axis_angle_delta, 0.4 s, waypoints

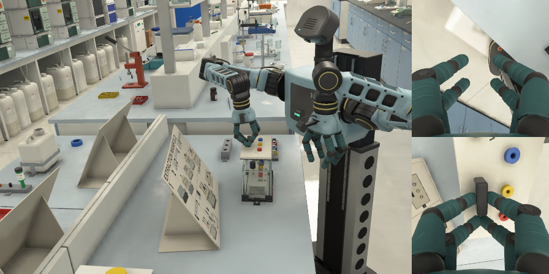R 329 -85 210, -10 8 -99, -76 64 13, 7, tips 18 -11 129, 19 13 131, -19 5 130, -19 -5 130. L 382 333 317, 0 0 -100, 0 -100 0, 30, tips 19 23 131, 19 -23 131, -19 -23 131, -19 23 131. Base. Camera 1090 1005 798, -44 -81 -39, -86 50 -7

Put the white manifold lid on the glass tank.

right position: 0.0 -0.1 -1.8; rotation: 0.51 0.83 -0.23 2.2; gripper: 0.0; thumb: 0.0 2.0 -1.0; index: 0.0 -3.7 -2.7; middle: 0.0 -3.2 -2.4; ring: 0.0 3.2 -2.4
left position: 0.0 0.0 0.0; gripper: 3.0; thumb: 0.0 0.0 0.0; index: 0.0 0.0 0.0; middle: 0.0 0.0 0.0; ring: 0.0 0.0 0.0
base: 0.0 0.0 0.0
